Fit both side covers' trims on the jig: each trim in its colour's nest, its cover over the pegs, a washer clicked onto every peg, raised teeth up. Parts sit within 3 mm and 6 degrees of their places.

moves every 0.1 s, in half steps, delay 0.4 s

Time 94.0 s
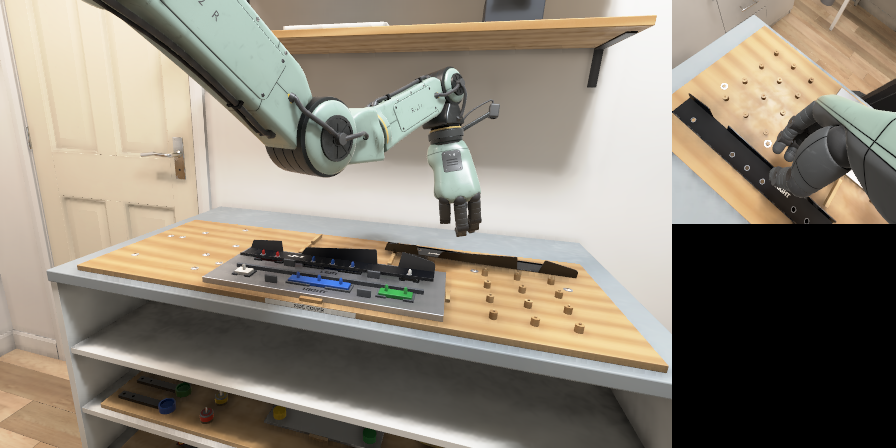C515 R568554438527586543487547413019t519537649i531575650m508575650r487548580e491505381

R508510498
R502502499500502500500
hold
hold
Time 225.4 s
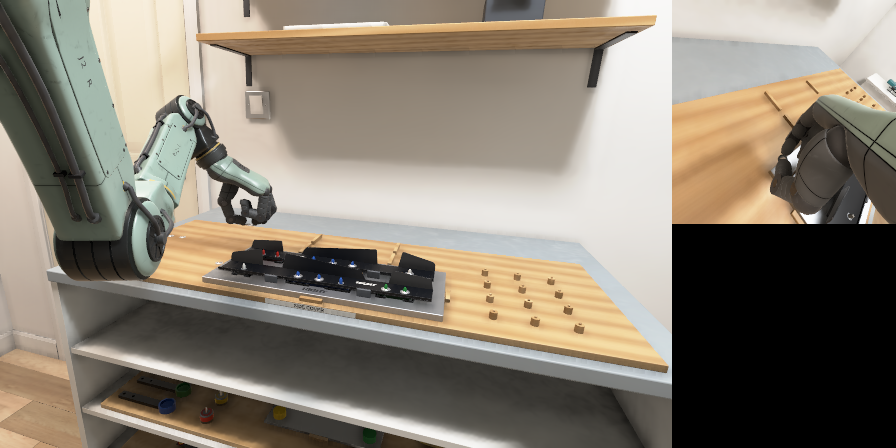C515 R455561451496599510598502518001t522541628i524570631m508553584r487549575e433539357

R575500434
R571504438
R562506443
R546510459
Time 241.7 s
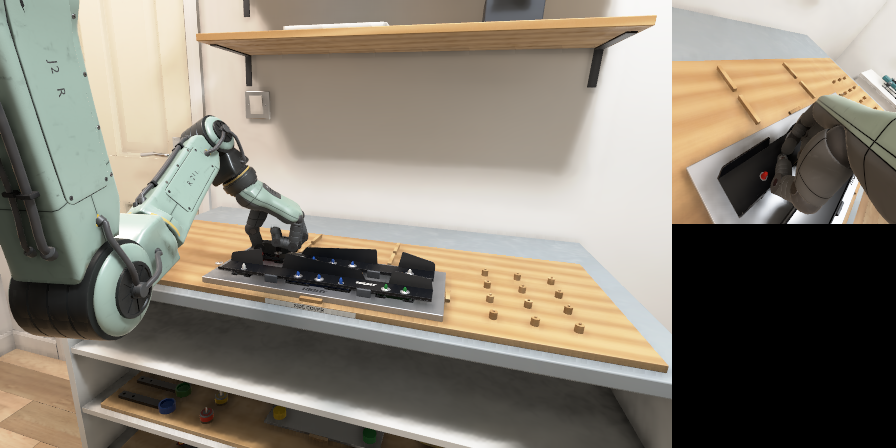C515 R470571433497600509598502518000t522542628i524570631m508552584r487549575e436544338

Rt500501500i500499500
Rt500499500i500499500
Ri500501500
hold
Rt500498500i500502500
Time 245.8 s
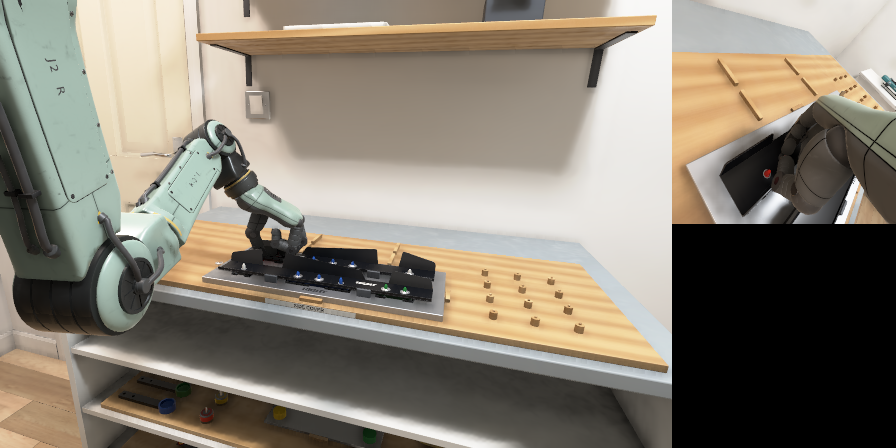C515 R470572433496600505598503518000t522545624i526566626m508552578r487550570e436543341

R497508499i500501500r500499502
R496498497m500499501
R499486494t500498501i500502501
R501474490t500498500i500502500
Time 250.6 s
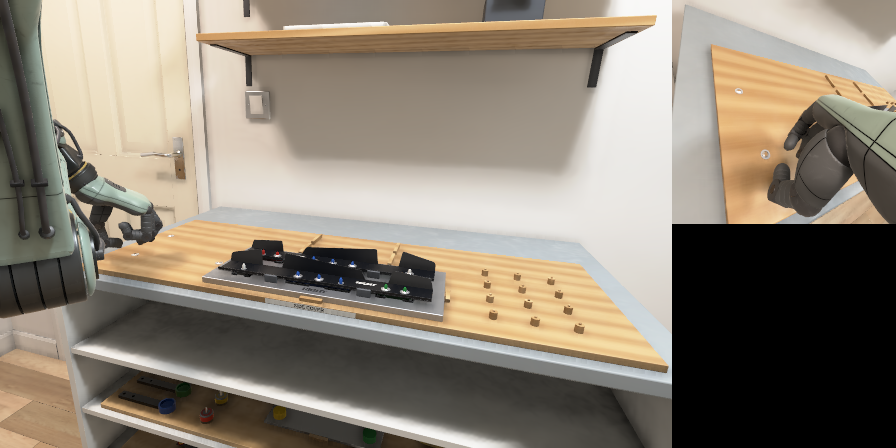C515 R391570440494599510584500554012t522535629i523578630m508553589r487548579e418541347

R500516500
hold
hold
Rt500502501i500499501
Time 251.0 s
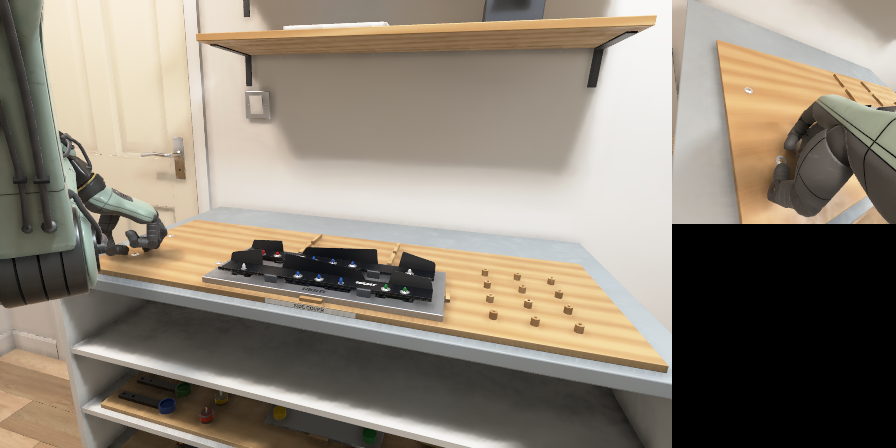C515 R391577445494599509584500554012t522535629i523578630m508553589r487548579e417540349

R500504500t500505501i500496501
hold
Ri500495500
Ri501495500
Rt500501500i501495500
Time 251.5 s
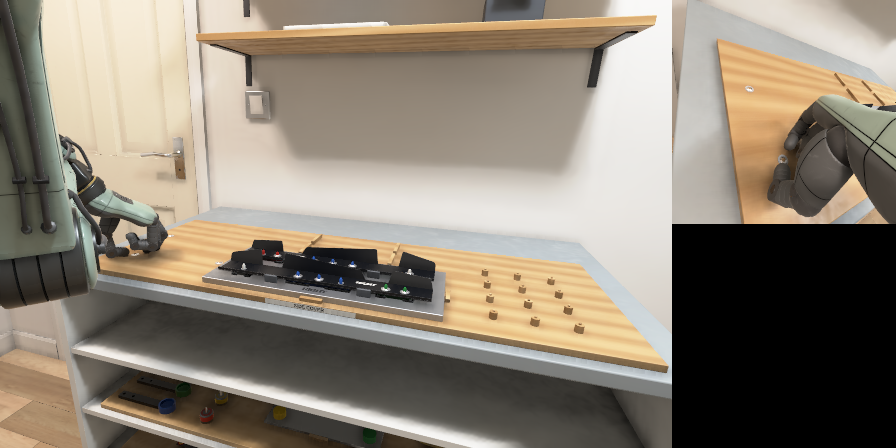C515 R391576445494599510584500554010t522536629i523578631m508553589r487548579e417540349

Ri500495500
Rt500501500i500495500
Rt500503500i500495500
Ri500495500
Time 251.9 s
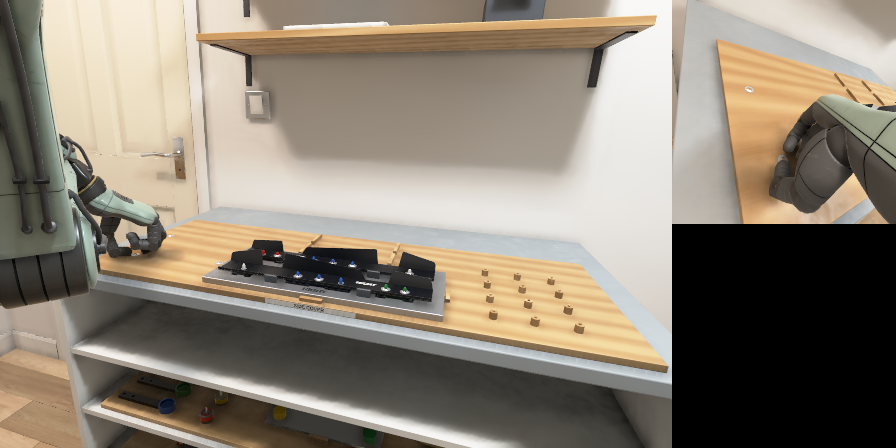C515 R391576445494599510584500554004t522540629i524573631m508553589r487548579e417540349

Rt500504500i500495500
R499504498t500500499i500498499
R499500498t501501499m500500498r500500498
R499494498m500500497r500500497
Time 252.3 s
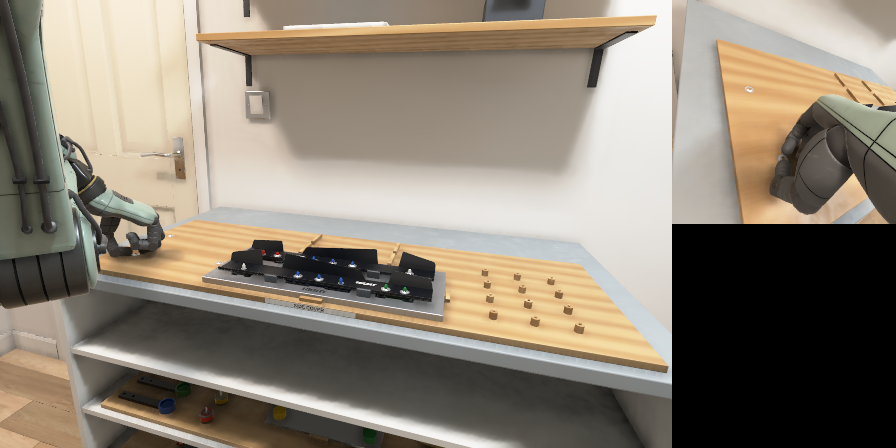C515 R391576445494599510584500554001t522541629i524569631m508553589r487548579e417540349

R499486498t500503499i500498499m500500496r500500497
R502482499r500501497
R502474499
R505466497
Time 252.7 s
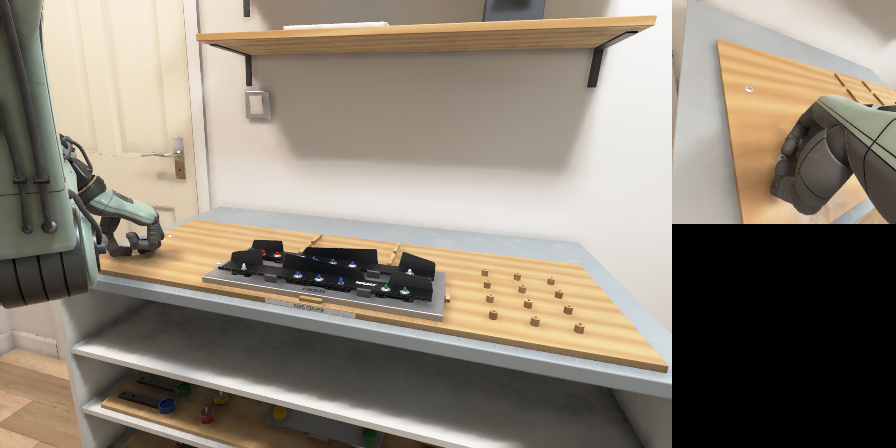C515 R391575445494599509584500554002t522540629i524568631m508553587r487549577e417540349

R525464487498504501500
R548466476498510501500
R569478464500512500500
R581492456499514498500
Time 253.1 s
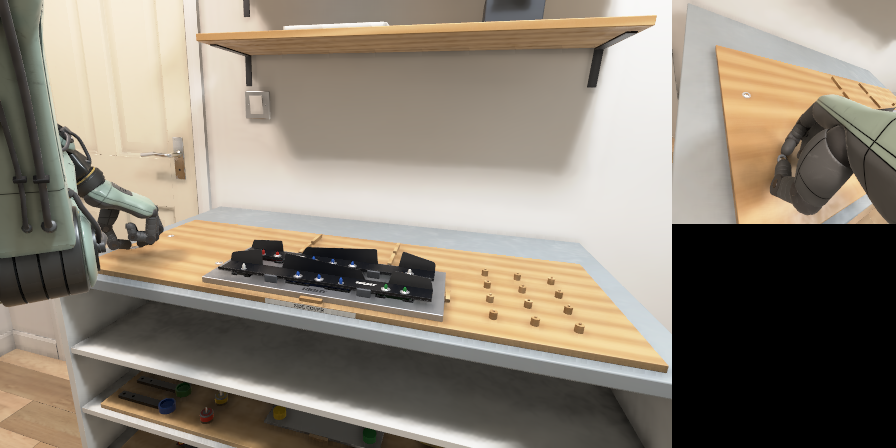C515 R391570444493599510584500554001t522540629i524569631m508553585r487549575e417540350

R586498453497516499500
R584498454497516499500
R585498456497514499500
R585498456497514499500
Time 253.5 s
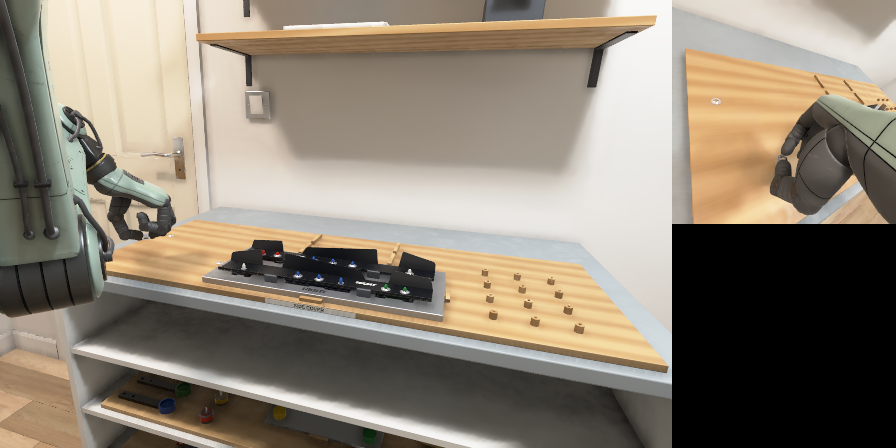C515 R407565436494599509589501546001t522540629i524569631m508553585r487549575e423542344

R586498453497516499500
R586498453499516498500
R585496456499516498500
R583496457499516498500
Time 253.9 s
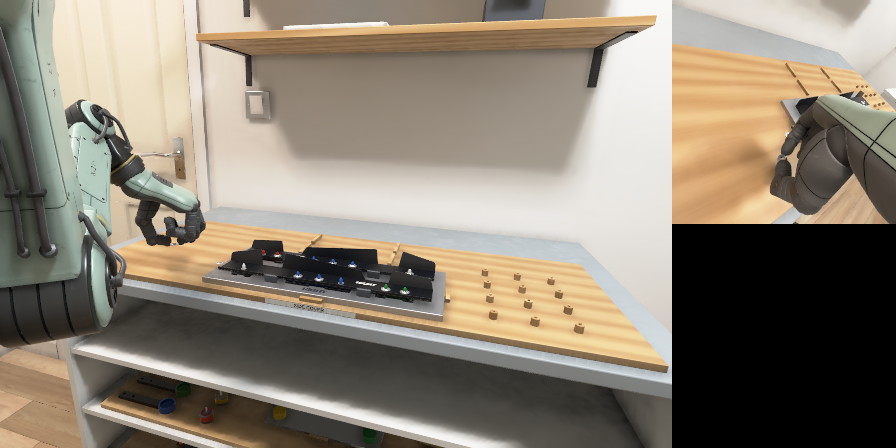C515 R424565427494599509593502537001t522540629i524569631m508553585r487549575e430544335

R576498461499514498500
R568500465497512499500
R551500472497510499500
R535498481499506498500
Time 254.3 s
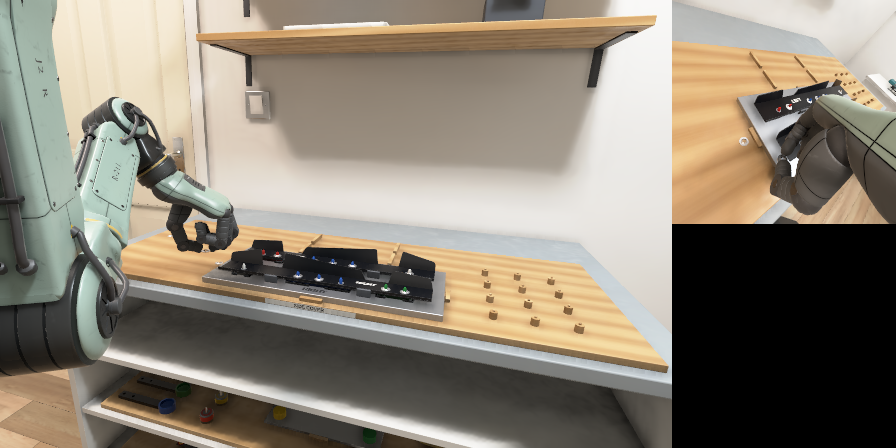C515 R443564417495599509597503525001t522540629i524569631m508553585r487549575e434545325

R518500490
hold
hold
hold
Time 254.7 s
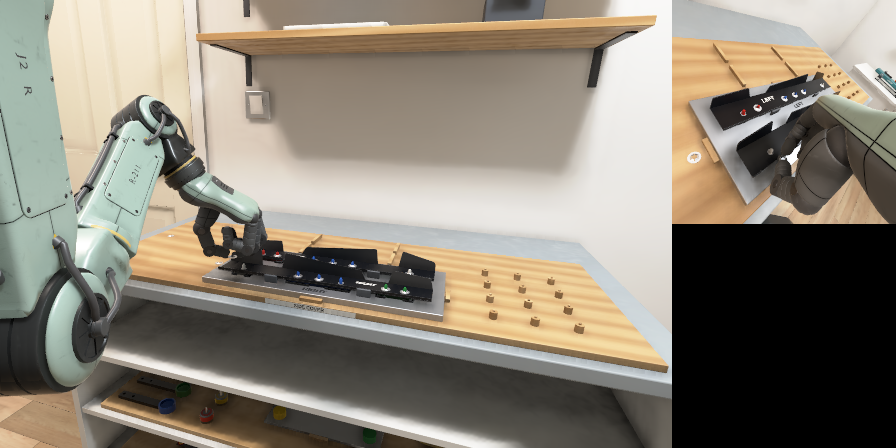C515 R454563410495600508598504519001t522540629i524569631m508553585r487549575e435545320

hold
R504506511
R505514522
R508520527502502499500
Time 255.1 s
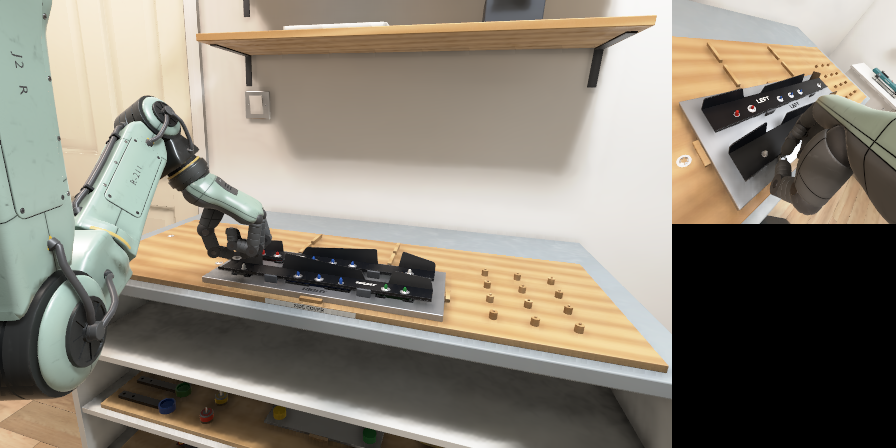C515 R455564410496600508598503518001t522540629i524569631m508553585r487549575e435545319

R507520526
R504518516
R500514504
R500512500
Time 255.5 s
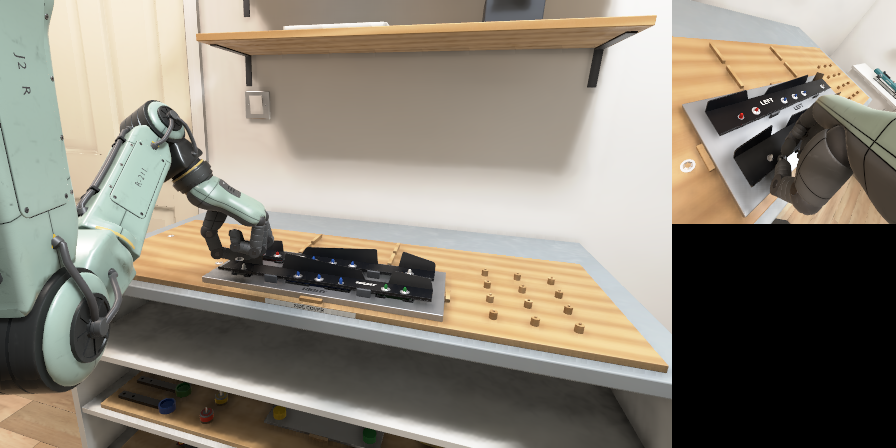C515 R456567415496600508598502518001t522540629i524569631m508553585r487549575e435545322

R500512500
R500508500
hold
hold
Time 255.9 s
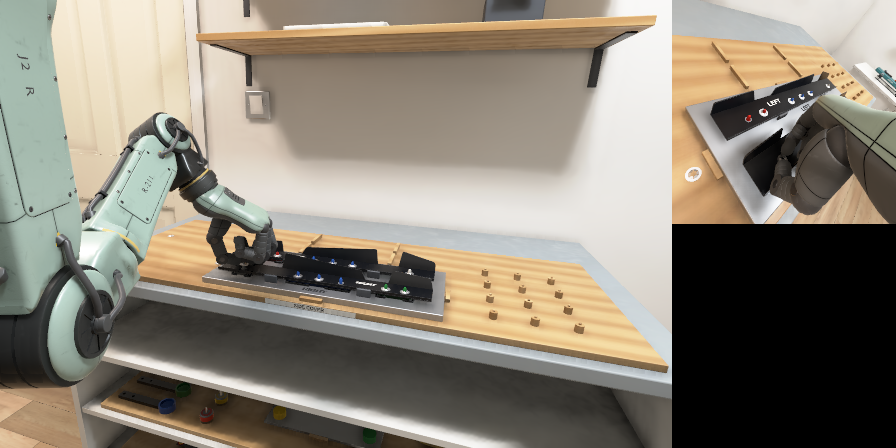C515 R457570416496600509598502518001t522540629i524569631m508553585r487549575e435545322

Rt500501500i500499500
Rt500499500i500499500
Ri500501500
Rt500499500
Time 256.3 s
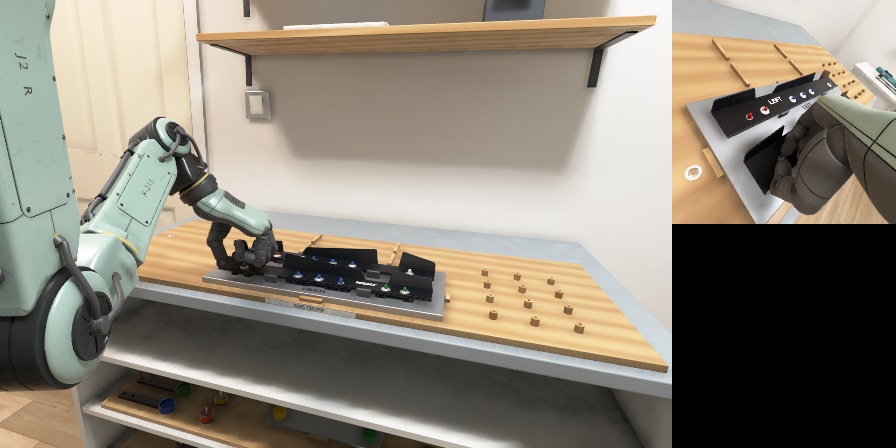C515 R457571416496600509598502518001t522540629i524569631m508553585r487549575e435545322

Rt500498500i500502500
Ri500502500
Rt500494500i499505500
Rt500494500
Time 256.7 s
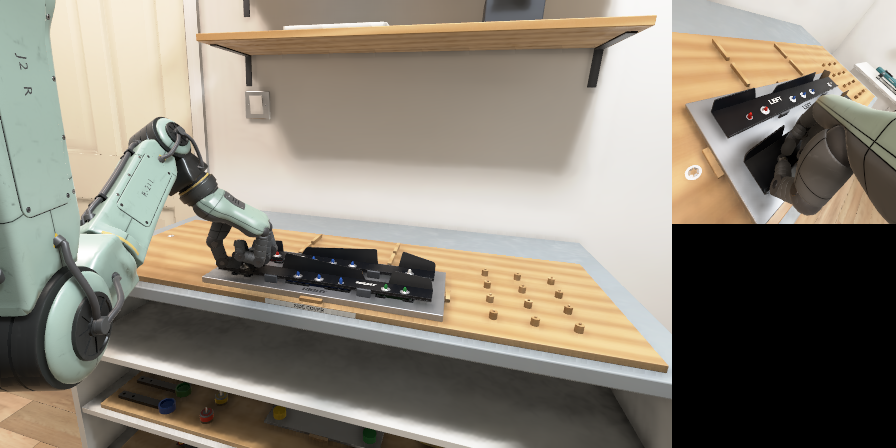C515 R457571416496600509598502518002t522540629i524569631m508553585r487549575e435545322

Rt500494500
hold
R500498500496500500500
R502494499489500501500t500502501i500501500m500500504r500499505
R502492499489500501500t500501500i500500499
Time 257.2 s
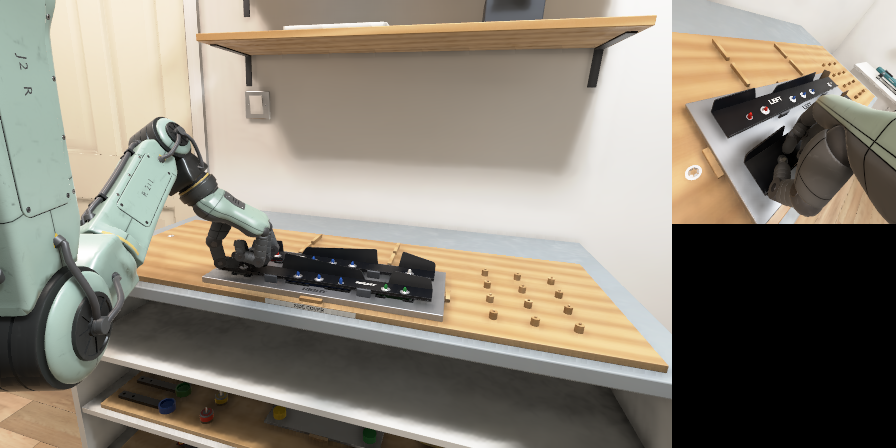C515 R457571416496600509598502518010t522534628i524574631m508553585r487549575e435545322

Rt500504499i500497498m500500501r500499502
Rt501506497i501494497m500500496r500500496
Rt500501500i500501500m500500501r500500501
Rt500501501r500500502
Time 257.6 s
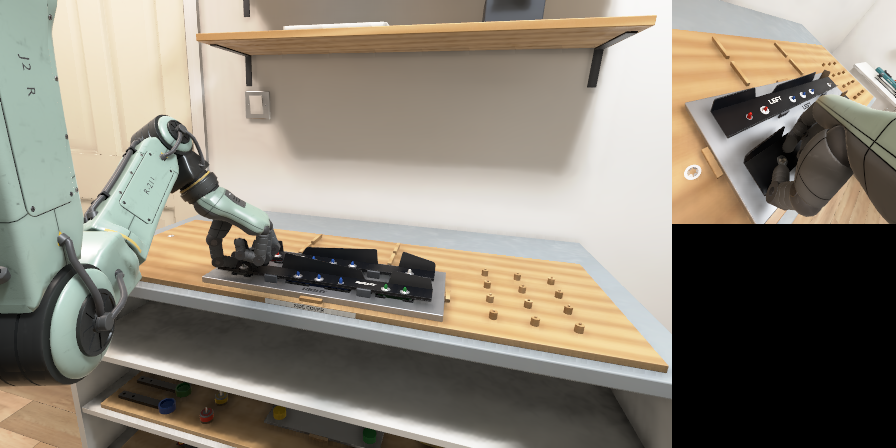C515 R457570416495600503598504517011t522534629i524575631m508552588r487549579e435545325

R498500501t500500502i500499502
R496498500t500504501
Rt500505500
R499500498t499505500i500497500
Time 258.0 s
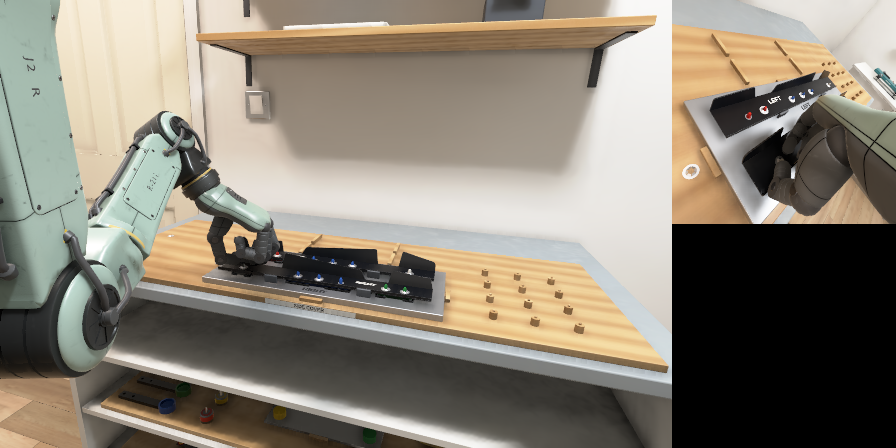C515 R457570416495600503598504517006t523537628i524572629m508552587r487548578e435545326

Rt500504500
R500502500t500503500i500498500
R500506500t500501499i500497499
R500512500i500499500
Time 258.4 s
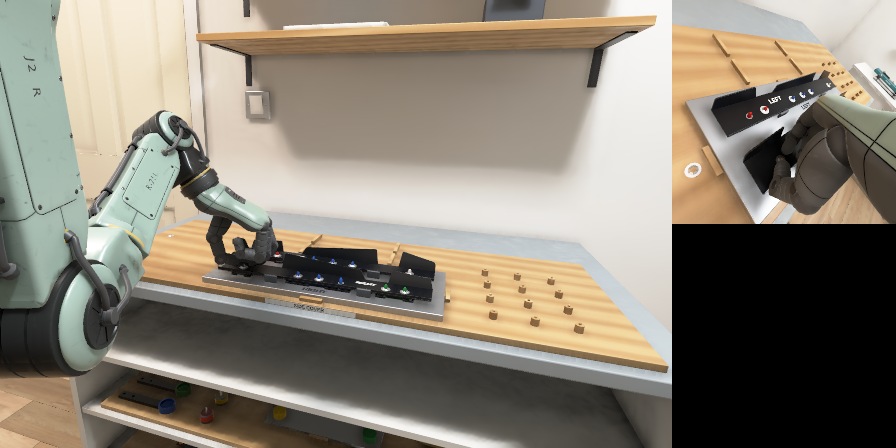C515 R456569416495600503598504517002t522541629i524570631m508552589r487548580e435545326

R500516500t500501500
R500520500i500501501
R500526500t500501500i500499500
R500534500t501504499i501496499m500500497r500500497
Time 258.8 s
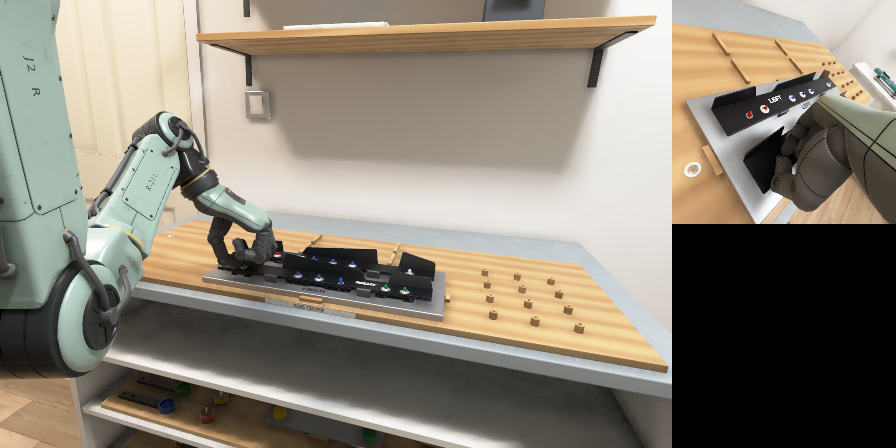C515 R456570416495600503598504517000t522544629i525568630m508552589r487548580e435545325

R500536500t501506498i501494498m500499496r500500496
R498538501
R498538501m500500496r500500497
Ri500496501m500500496r500500497
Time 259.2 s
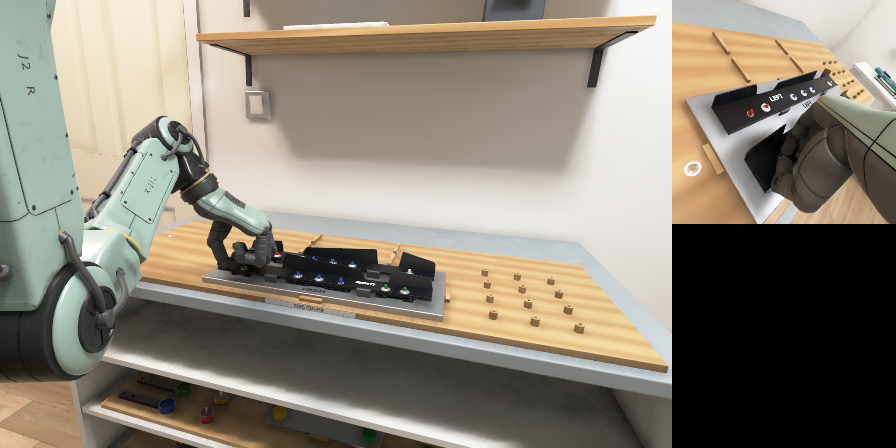C515 R456571416496600504598503517000t522543627i525567628m508552589r487548580e435545324

hold
Rm500500496r500501497
hold
R499530498t501503501i500498501m500500499r500500499
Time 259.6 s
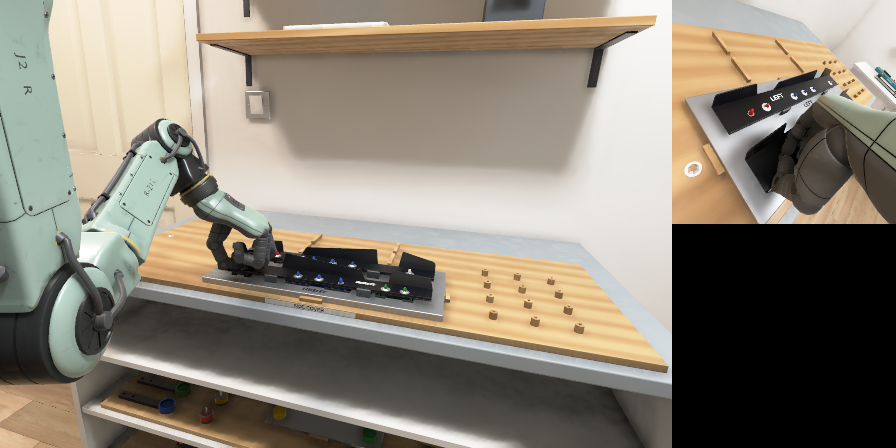C515 R456572416496600505598503517000t522544624i525566626m508552584r487548575e435545324

R499518498t500501500i500499500m500500502r500499502
R499506498t500499500i500501500r500499502
R499498498
R500486496t500498500i500502500
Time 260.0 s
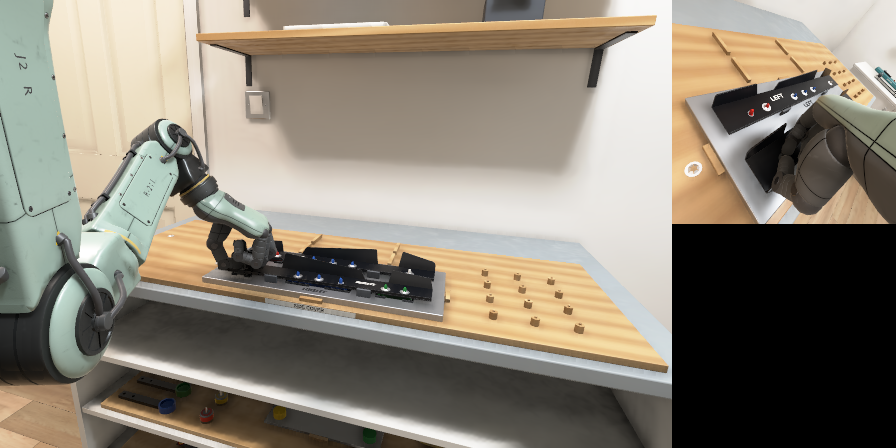C515 R456572416496600505598503517000t522544624i525566626m508552580r487549572e435545324

R501474490t500497501i500503501m500500501
R501476490t501495502i499506502m500500503r500500503
Rt500495503i498507503m500500506r500500504
Rt500496503i498506503r500500505
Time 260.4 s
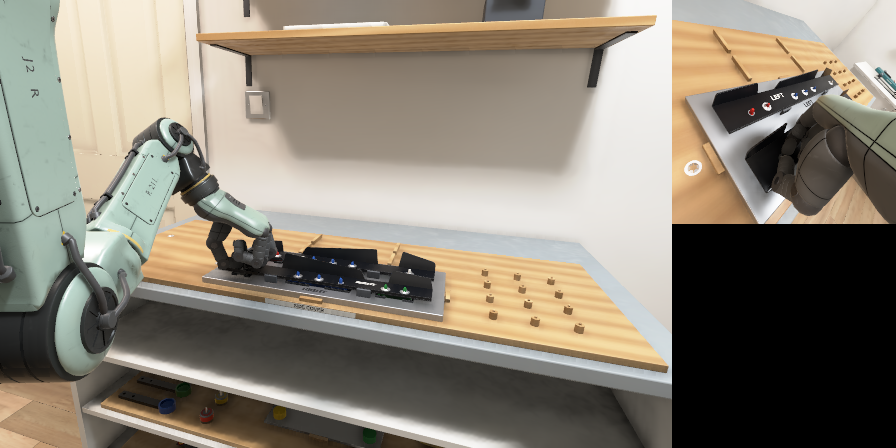C515 R456571415495600503598504517000t522544624i525566626m508552582r487548574e435545325

Rm499500504
Rr500500502
R500492500t500502501i500498501m500500502r500500501
R497478504504500500500t500504501i500496501
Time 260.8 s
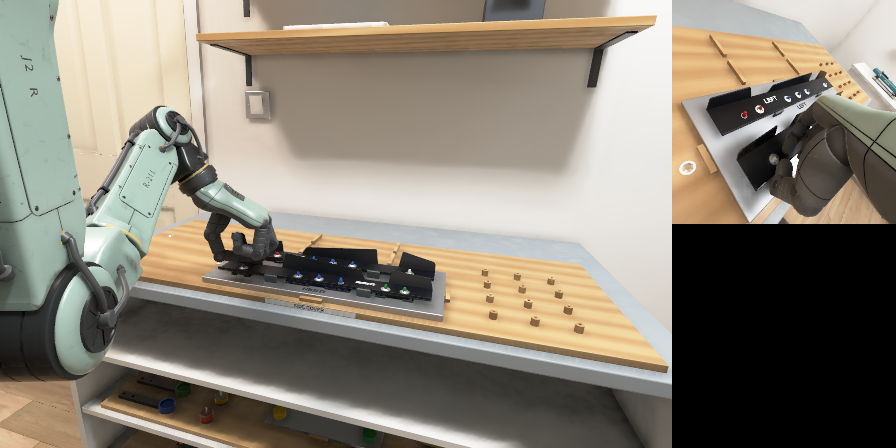C515 R456568414495600503598504517005t522539626i524573628m508552586r487548577e435545325

R482476517506500499500
R460486535506500499500t501503500i501495500m500501500
R442498552509500500500t501503500i501495500
R432500562509500500500i500495500
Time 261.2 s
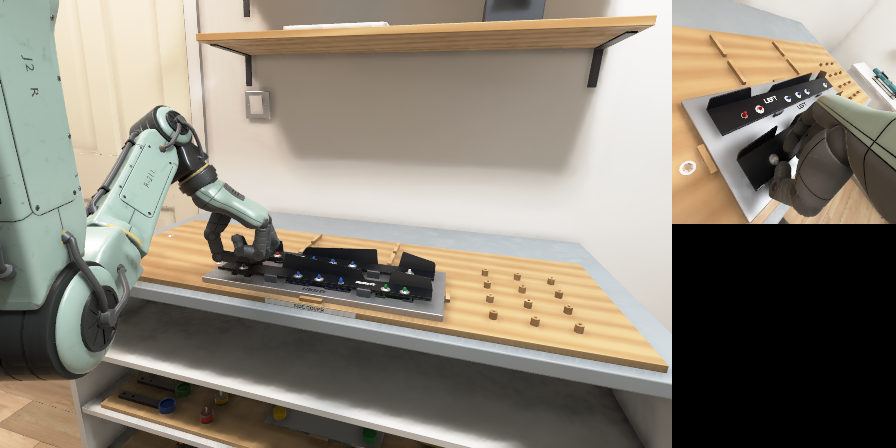C515 R456565414495600504598504517005t522539628i524574631m508552589r487548579e435545325

R428500564509500500500t500503500i500495500
R428500564507498501500t500503500i501495500
R428500564504498500500t500504500
R428500564504500500500t500504500
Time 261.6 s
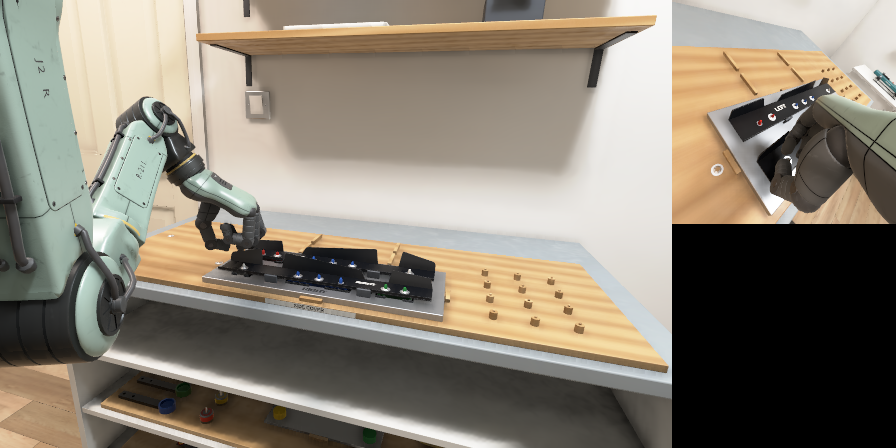C515 R445564425497599510598501517000t523543629i525568631m508553589r487548579e433544334

R429500566t500504500i500499500
R429500566t500500499i500498499
R429498566t500500499m500500499r500500499
R429498566m500500498r500500498
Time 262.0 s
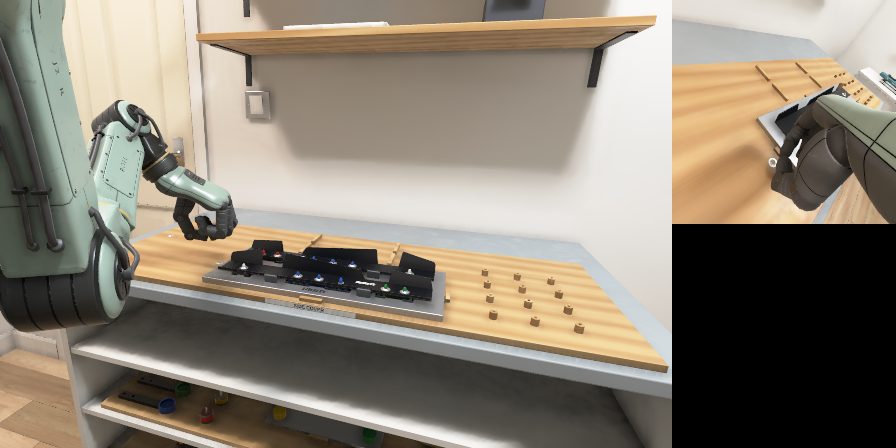C515 R431564438498599514598500518000t523546629i525563631m508553589r487548579e426542347

R429498566498498501500m500500497
R429500566r500501498
R433504561498500501500
R441512555498500501500
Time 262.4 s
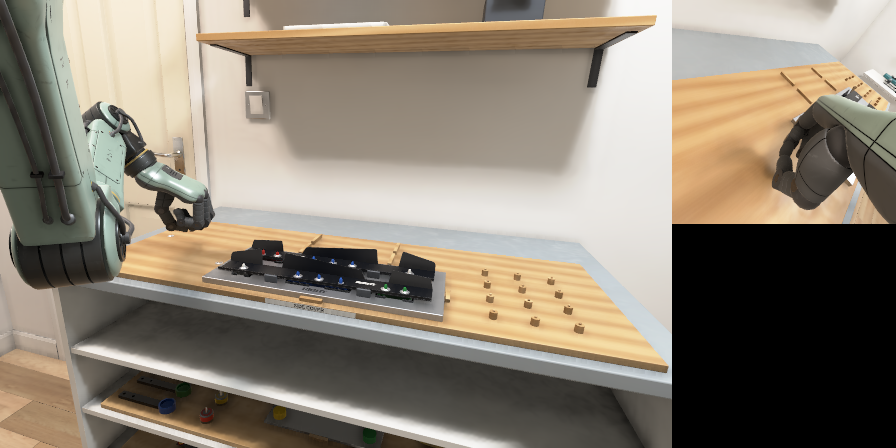C515 R415564453498599514598500518000t522546629i525563631m508553589r487548579e417536362

R455520543
R470522528498498501500
R484516513
R496508505
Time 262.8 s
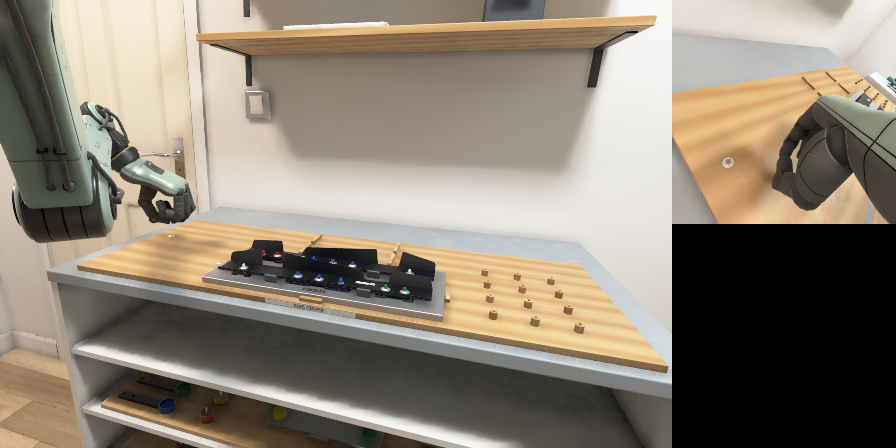C515 R398565468498599512598500518000t522546629i525563631m508553586r487549577e408526376

hold
hold
hold
Ri500500499
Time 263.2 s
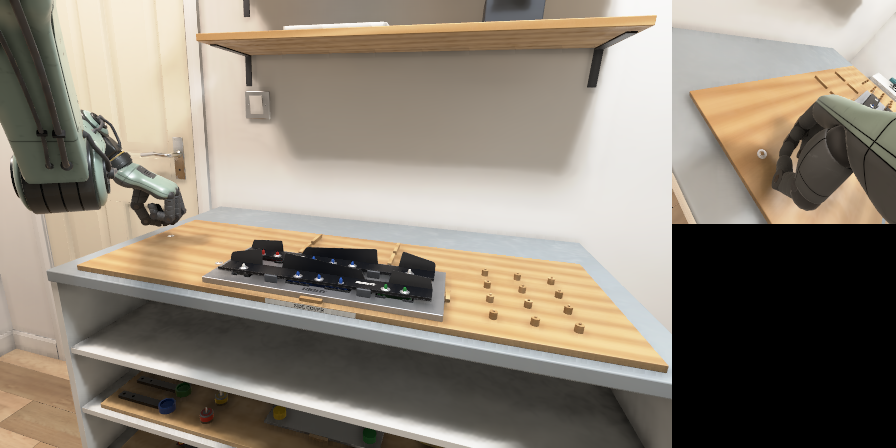C515 R393568472498599511598500519000t522546629i525563631m508553586r487549577e405522380

Rt500495500i499506500m500500501r500499501
Rt500490500i498513500m500500502r500499503
Rt500489501i498514500
Rt500492500m500500502
hold
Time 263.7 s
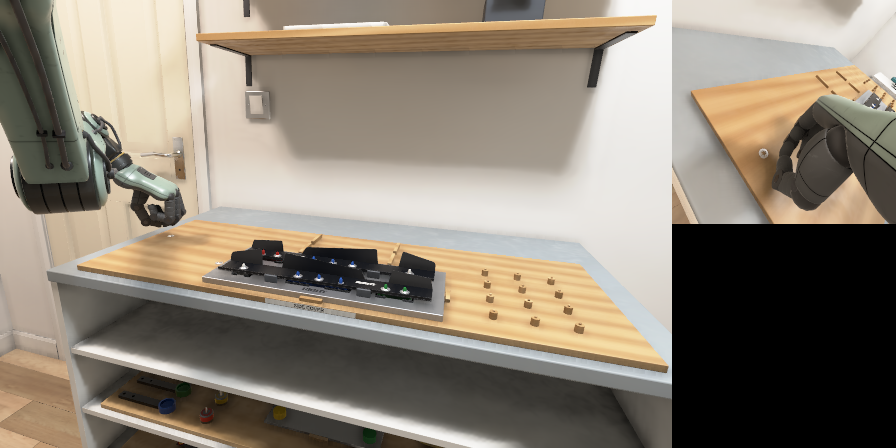C515 R394569472498599511598500519000t522546629i525563630m508553586r487549577e405522380

hold
hold
hold
hold
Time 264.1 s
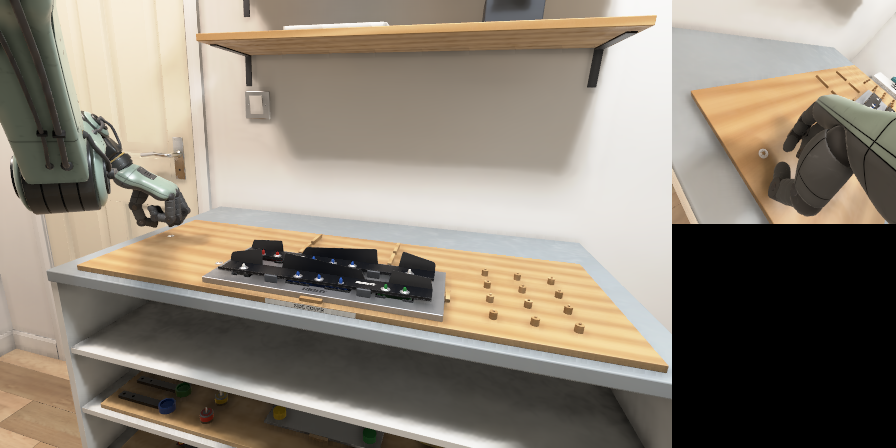C515 R394568472498599511598500519011t522535628i523578630m508553589r487548580e405522380

R502506508
R506516519
R508524527
R508530527
R506530519501502502500
R503526510
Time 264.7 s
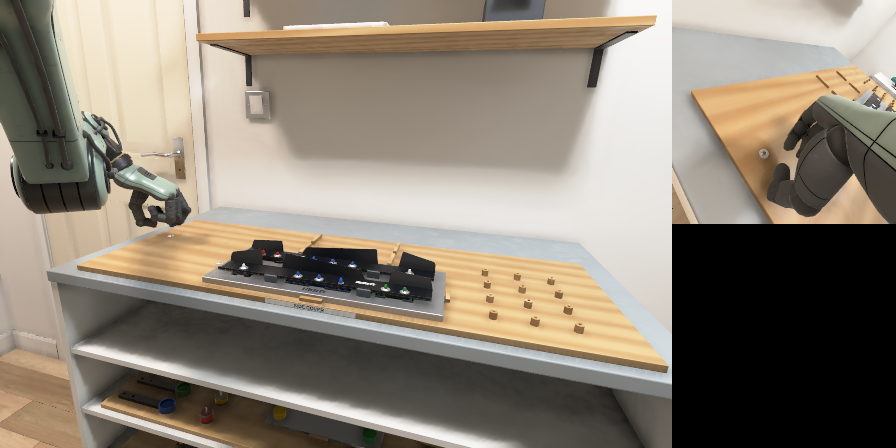C515 R394569473498599511598500519012t522535628i523578630m508553589r487548580e405521382

R501516502
hold
hold
Rt500503501i500497501
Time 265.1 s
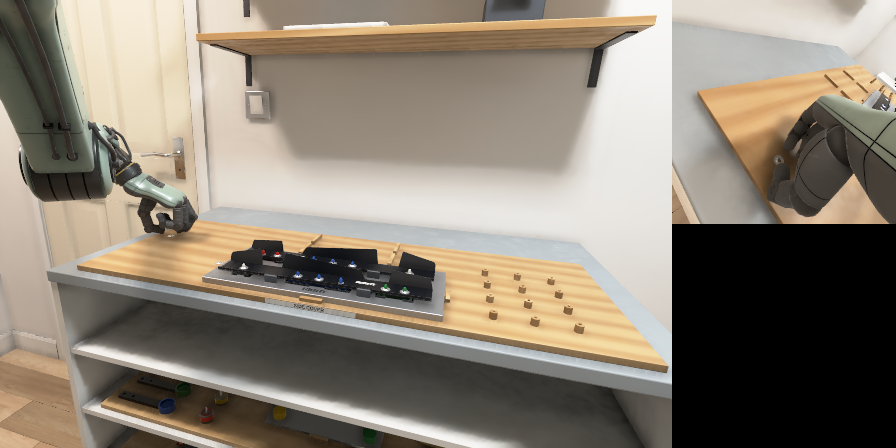C515 R396577479497599511598501518012t522535628i523578630m508553589r487548580e405518385

Rt500505501i500496501
hold
Rt500503500i501495500
Ri501495500
Rt500501500i501495500
